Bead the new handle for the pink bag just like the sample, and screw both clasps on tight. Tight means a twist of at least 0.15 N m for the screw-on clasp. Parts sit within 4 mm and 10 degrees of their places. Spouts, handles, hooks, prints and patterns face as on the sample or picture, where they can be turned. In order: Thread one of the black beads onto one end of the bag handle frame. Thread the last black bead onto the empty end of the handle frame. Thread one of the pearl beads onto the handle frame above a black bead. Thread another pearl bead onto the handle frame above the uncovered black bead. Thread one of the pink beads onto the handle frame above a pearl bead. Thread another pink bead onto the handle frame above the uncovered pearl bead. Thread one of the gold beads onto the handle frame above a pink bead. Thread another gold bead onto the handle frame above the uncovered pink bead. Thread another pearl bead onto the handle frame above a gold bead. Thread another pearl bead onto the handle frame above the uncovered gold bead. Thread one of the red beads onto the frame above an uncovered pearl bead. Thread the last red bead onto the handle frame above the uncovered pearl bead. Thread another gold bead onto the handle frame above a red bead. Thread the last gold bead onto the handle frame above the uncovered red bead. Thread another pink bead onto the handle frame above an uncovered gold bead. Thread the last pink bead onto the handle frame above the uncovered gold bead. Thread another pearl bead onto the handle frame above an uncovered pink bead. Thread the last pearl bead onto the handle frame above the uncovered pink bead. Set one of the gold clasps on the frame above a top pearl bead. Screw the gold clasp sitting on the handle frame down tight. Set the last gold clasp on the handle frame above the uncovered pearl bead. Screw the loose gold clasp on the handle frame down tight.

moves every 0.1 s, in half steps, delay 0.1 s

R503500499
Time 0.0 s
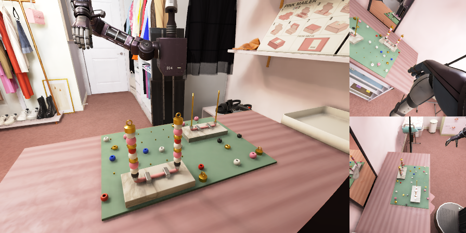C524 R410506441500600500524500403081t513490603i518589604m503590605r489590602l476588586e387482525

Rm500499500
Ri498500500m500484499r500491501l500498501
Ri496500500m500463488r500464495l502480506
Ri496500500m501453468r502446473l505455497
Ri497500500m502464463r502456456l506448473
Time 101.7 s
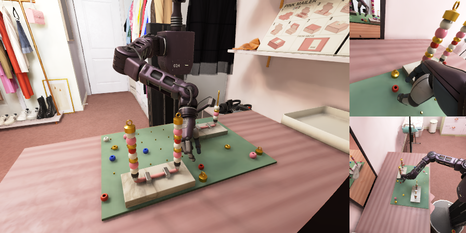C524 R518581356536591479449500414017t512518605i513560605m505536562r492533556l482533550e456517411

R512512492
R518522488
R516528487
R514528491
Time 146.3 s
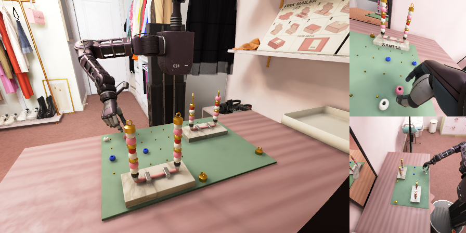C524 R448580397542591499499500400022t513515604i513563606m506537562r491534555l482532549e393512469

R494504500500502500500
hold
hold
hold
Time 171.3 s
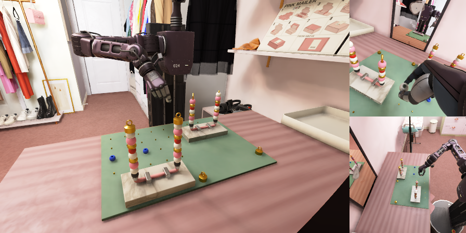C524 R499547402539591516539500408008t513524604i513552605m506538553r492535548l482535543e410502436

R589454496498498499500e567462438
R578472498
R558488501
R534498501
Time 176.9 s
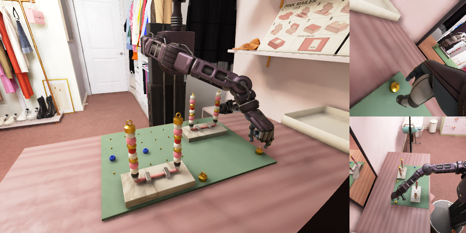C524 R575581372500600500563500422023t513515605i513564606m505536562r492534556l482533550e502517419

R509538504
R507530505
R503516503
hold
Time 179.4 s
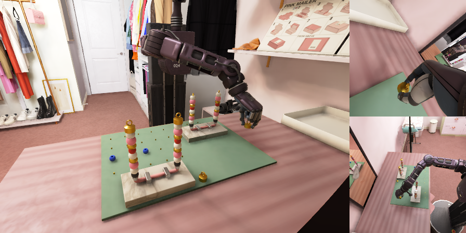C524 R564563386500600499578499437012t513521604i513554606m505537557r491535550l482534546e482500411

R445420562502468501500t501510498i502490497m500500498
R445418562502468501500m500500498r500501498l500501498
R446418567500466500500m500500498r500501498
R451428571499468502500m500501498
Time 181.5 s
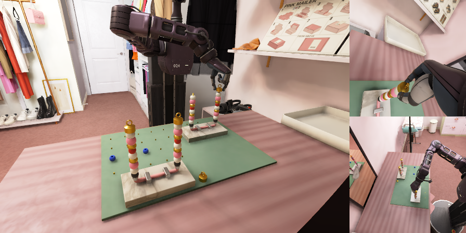C524 R546543413500600499596500472012t513521604i513554606m506537556r492535550l482534545e458486413

hold
R501498503
hold
hold
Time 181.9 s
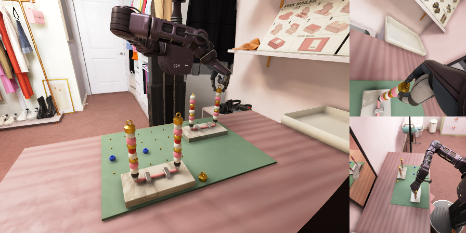C524 R546543413500600499596500472012t513521604i513554606m506537556r492535550l482534545e458487413

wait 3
Rt500507498i501493498m500500501r500500501l500500501
Rt500498500i500502500m500500502r500500502
Rt500495500i501505500l500500502
Rt495496500i504504500m500500502r500500502
Rt490500500i510500500m500500502r500500502l500500502
Rt486504500i513496500m500500502
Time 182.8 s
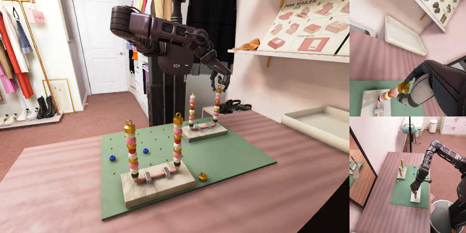C524 R546543413500600499596500472018t511517604i515558606m506537559r492535553l482534547e458487413

Rt488506500i511494500m500500502r500500502
Rt495508500i504492500
Rt503510500i497490499m500500501l501500501
Rt508512499i494488497
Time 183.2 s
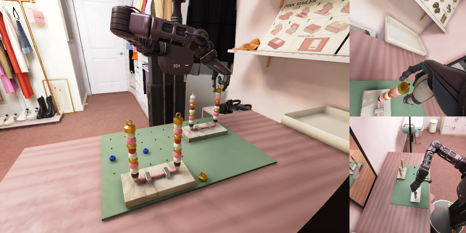C524 R546543413500600500596500472008t498524604i527551606m506537561r492535555l482534548e458487413

Rt509507500i494492498m500500501
Rt508505500r500500501
Rt509505499i495493497
Rt509505499i495493497
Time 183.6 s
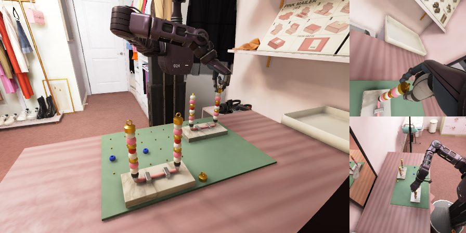C524 R546543413500600500596500472005t502526605i524550607m506537562r492535555l483534549e458487413

Rt509506498i494493497
R500498504t510507498i494492497
Rt510508497i494492496
Rt510509497i495491497l500499501
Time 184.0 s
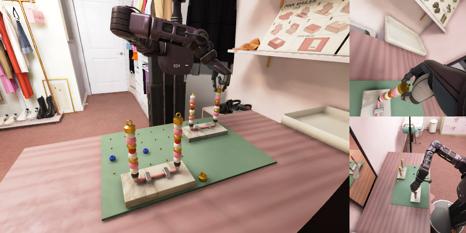C524 R546543413500600500596500472009t507523605i519552607m506537562r492535556l483534549e458487413

hold
Rt504499500i498501500m500501501
Rt502496500i499503500
Rt501495500i499505500
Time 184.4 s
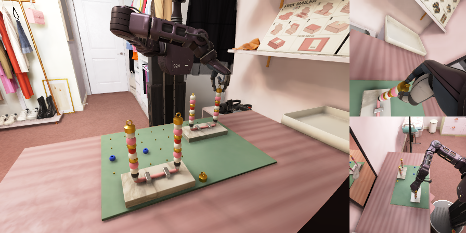C524 R546543413500600500596500472012t514522605i513554606m506537562r492535556l483533550e458487413

Rt498496500i501503500
Rt491499500i507501500
Rt486503500i513497500
Rt485507500i514494500
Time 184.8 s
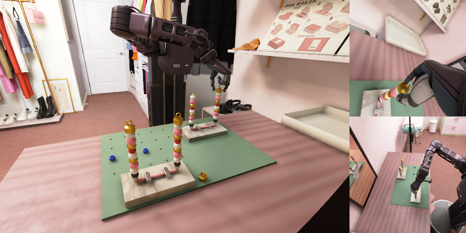C524 R546543413500600499596500472019t509517605i517558606m506538563r492535556l483533550e458487413

Rt491508500i508493500
R501500503t500509500i500491499
Rt507511499i494489497
Rt509511499i494489497
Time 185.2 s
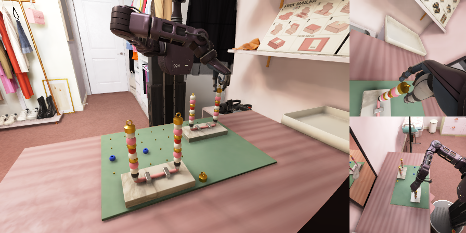C524 R546543413500600499596500472005t499526605i526550606m506538563r492535556l483533550e458487413

Rt508505499i495492497
Rt508505499
Rt509505499i494493497
Rt509505498i493493497
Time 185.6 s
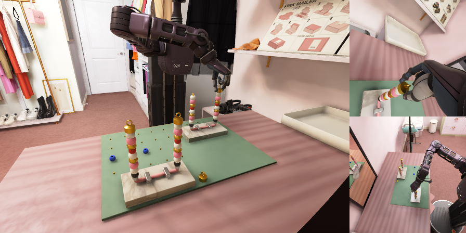C524 R546543413500600500596500472005t503526605i524549606m506538563r492535556l483533550e458487413

Rt510506498i493493497
Rt510507498i494492497
Rt510509498i495491497
Rt508510497
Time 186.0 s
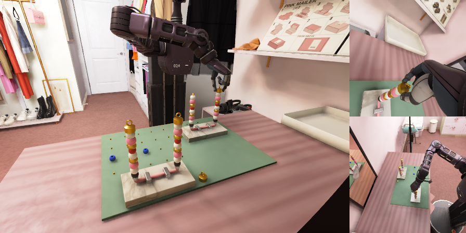C524 R546543413500600500596500472011t509522605i517553606m506538563r492535556l483533550e458487413

Ri498490497
Rt502498499i498502500
Rt502495500i499505500
Rt500495500
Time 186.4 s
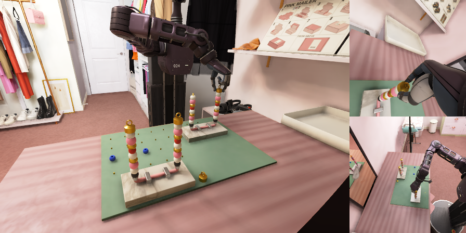C524 R546543413500600500596500472013t514521604i512555606m506538563r492535556l483533550e458487413

Rt494497500i505503500
Rt487501500i511499500
Rt484505500i514495500
Rt489508500i511493500
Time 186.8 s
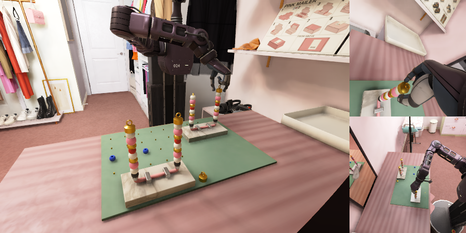C524 R546543413500600499596500472018t506518605i520557606m506538563r492535556l483533550e458487413

Rt497509500i504492499
R501500503t505511499i497490498
Rt508511499i493489497
Rt508506500i494492498
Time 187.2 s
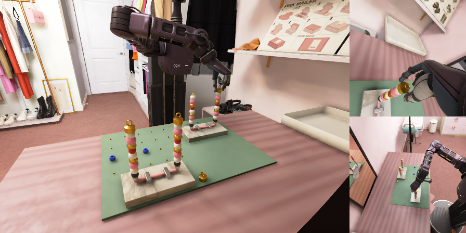C524 R546543413500600499596500472003t501528605i526549606m506538563r492535556l483533550e458487413

Rt508505500
Rt509505499i495493497
Rt509505498i494493497
Rt510506498i494493497
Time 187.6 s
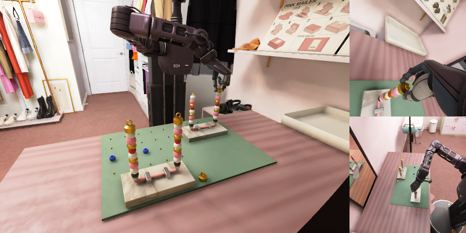C524 R546543413500600500596500472006t503526605i523550606m506538563r492535556l483533550e458487413

Rt510507498i493492497
Rt510508498i494491497
Rt509509497i495491497
Rt507510497
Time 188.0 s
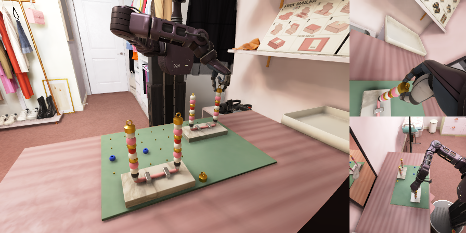C524 R546543413500600500596500472011t511522605i515553606m506538563r492535556l483533550e458487413

Rt503499500i498501500
Rt501496500i499504500
Rt501495500i500505500
Rt497496500i503503500
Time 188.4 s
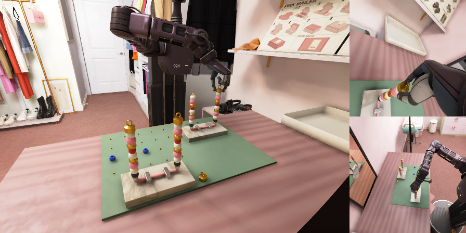C524 R546543413500600500596500472015t514520605i512556606m506538563r492535556l483533550e458487413

Rt490499500i509501500
Rt485504500i513496500
Rt486507500i513494500
Rt493508499i506492499
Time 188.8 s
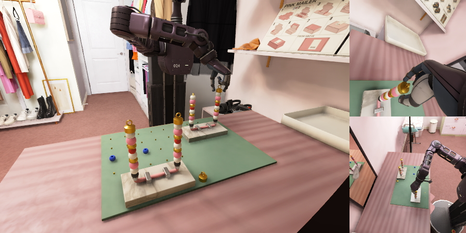C524 R546543413500600500596500472018t505518605i521557606m506538563r492535556l483533550e458487413

Rt502510499i499491498
Rt508511499i494489498
Rt509507500i494491498
Rt508505500
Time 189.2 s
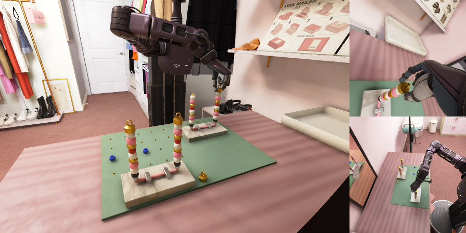C524 R546543413500600499596500472004t501527604i526549606m506538563r492535556l483533550e458487413

Rt508505499i495493497
Rt508505499i494493497
Rt509506498
Rt510507498i494493497
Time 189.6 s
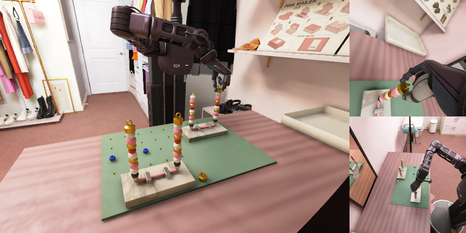C524 R546543413500600500596500472007t504525605i522551606m506538563r492535556l483533550e458487413

Rt510508498i494492497
Rt510509497i494491497
R501500503
Rt504499500i497500500
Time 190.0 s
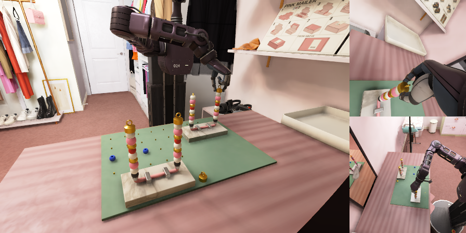C524 R546543413500600499596500472011t512522605i514554606m506538563r492535556l483533550e458487413

Rt502497500i499503500
Rt501495500i499505500
Rt499496500i500504500
Rt493498500i506502500
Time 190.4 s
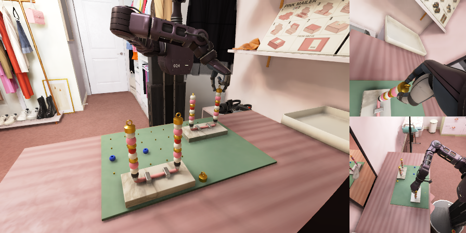C524 R546543413500600500596500472017t514518605i512557606m506538563r492535556l483533550e458487413

Rt487502500i512498500
Rt485506500i515494500
Rt490508499i510493499
Rt498509500i502491499
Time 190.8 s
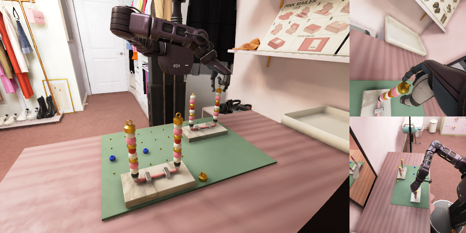C524 R546544413500600500596500472014t500520605i526555607m506538563r492535556l483533550e458487413

Rt505511499i495489498
Rt508511499i493489497
Rt509506500i495492498
Rt508505499i495493497
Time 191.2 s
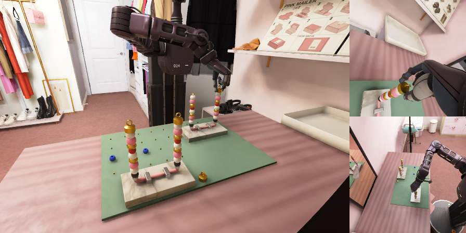C524 R546543413500600500596500472003t501528604i525549606m506538563r492535556l483533550e458487413

Rt509505499i495493497
Rt509505498i493493497
Rt510506498i493493497
Rt510507498i493492497
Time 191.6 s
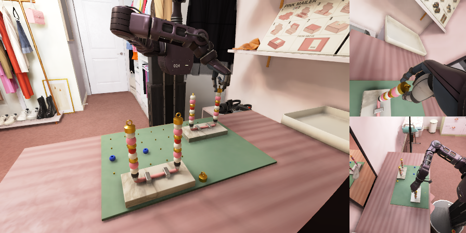C524 R546544413500600500596500472008t505524605i521551606m506538563r492535556l483533550e458487413

Rt510509498i495491497
Rt509510497i497490497
hold
Rt502498499i498502500
